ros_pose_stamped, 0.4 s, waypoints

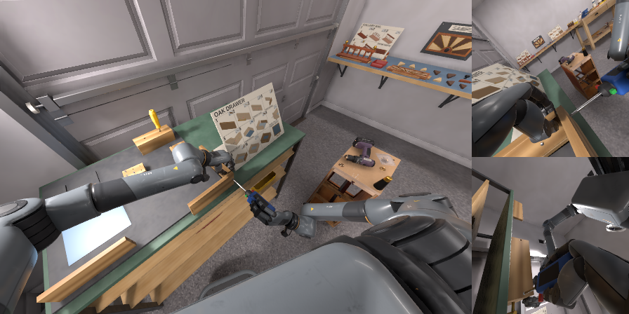R 356 -195 39, 91 42 8, -37 70 60, 36, tips 8 19 122, 25 68 124, 6 76 125, -14 67 122. L 522 -125 82, 1 -19 -98, -34 92 -19, 11, tips 17 -34 123, 25 -63 125, 6 -62 125, -14 -62 120. Base. Camera 124 -27 635, 62 -22 -75, -33 -94 0
right_pose: {position: {x: 0.3561, y: -0.1953, z: 0.0389}, orientation: {x: 0.075, y: 0.675, z: 0.378, w: 0.629}}
right_gripper: {position: 0.0358}
right_thumb: {thumb_x: 0.0078, thumb_y: 0.0195, thumb_z: 0.1221}
right_index: {index_x: 0.0254, index_y: 0.0678, index_z: 0.1242}
right_middle: {middle_x: 0.0056, middle_y: 0.0758, middle_z: 0.1247}
right_ring: {ring_x: -0.0144, ring_y: 0.0674, ring_z: 0.1217}
left_pose: {position: {x: 0.5220, y: -0.1250, z: 0.0822}, orientation: {x: 0.173, y: -0.980, z: 0.097, w: 0.011}}
left_gripper: {position: 0.0115}
left_thumb: {thumb_x: 0.0172, thumb_y: -0.0343, thumb_z: 0.1228}
left_index: {index_x: 0.0249, index_y: -0.0627, index_z: 0.1247}
left_middle: {middle_x: 0.0056, middle_y: -0.0619, middle_z: 0.1253}
left_ring: {ring_x: -0.0140, ring_y: -0.0621, ring_z: 0.1195}
base: {forward: 0.0000, left: 0.0000, turn_left: 0.000}

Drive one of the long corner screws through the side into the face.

right_pose: {position: {x: 0.3575, y: -0.1944, z: 0.0397}, orientation: {x: 0.062, y: 0.677, z: 0.367, w: 0.635}}
right_gripper: {position: 0.0211}
right_thumb: {thumb_x: 0.0194, thumb_y: 0.0647, thumb_z: 0.1038}
right_index: {index_x: 0.0237, index_y: 0.0427, index_z: 0.1146}
right_middle: {middle_x: 0.0056, middle_y: 0.0579, middle_z: 0.1190}
right_ring: {ring_x: -0.0144, ring_y: 0.0652, ring_z: 0.1217}
left_pose: {position: {x: 0.5207, y: -0.1238, z: 0.0800}, orientation: {x: 0.174, y: -0.980, z: 0.096, w: 0.013}}
left_gripper: {position: 0.0000}
left_thumb: {thumb_x: 0.0248, thumb_y: -0.0754, thumb_z: 0.0998}
left_index: {index_x: 0.0229, index_y: -0.0336, index_z: 0.1107}
left_middle: {middle_x: 0.0056, middle_y: -0.0499, middle_z: 0.1205}
left_ring: {ring_x: -0.0140, ring_y: -0.0572, ring_z: 0.1181}
